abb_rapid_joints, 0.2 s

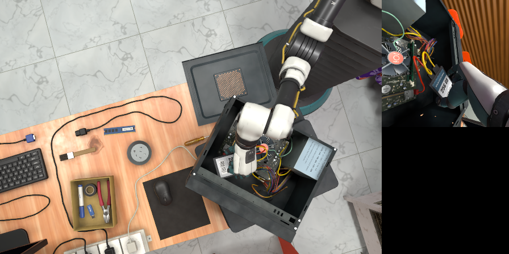R joints 50 -3 75 11 -82 -55, 681 -181 326, 34 -27 -90, 63 77 0, 42, tips 15 10 124, 15 90 125, 6 45 63, -11 42 56, -22 41 51. Torso joints 425. Camera 694 -323 1256, -5 -3 -100, -48 87 0
MoveAbsJ [49.6,-3.4,75.0,10.9,-82.2,-55.0], vmax, fine, tool0;
g_MoveTo 42.1;
Set_thumb [15.2,10.2,124.3];
Set_index [14.6,90.0,125.5];
Set_middle [6.4,44.6,62.8];
Set_ring [-10.5,42.3,55.9];
Set_little [-21.9,41.4,51.2];
Set_torso [425.3];

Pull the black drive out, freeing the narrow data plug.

MoveAbsJ [50.2,-3.5,74.8,10.9,-82.7,-54.9], vmax, fine, tool0;
g_MoveTo 26.6;
Set_thumb [15.8,28.0,122.3];
Set_index [15.8,71.1,125.4];
Set_middle [6.4,44.1,63.5];
Set_ring [-10.7,42.6,55.5];
Set_little [-21.1,40.5,52.0];
